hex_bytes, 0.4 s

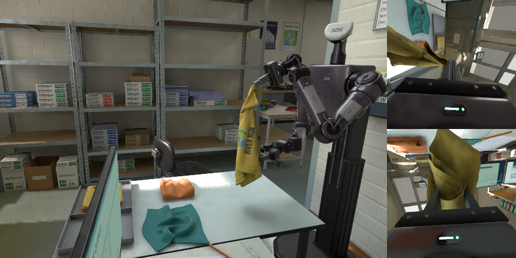R 308 431 1156, -89 17 -43, 43 0 -90, 56. L 295 65 1158, -85 47 -23, -46 -88 -12, 0. Base. Camera 662, 0 24 97, 100 -2 0

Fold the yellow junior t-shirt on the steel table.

7FC819808800800800959800800800800800800FE7800800800
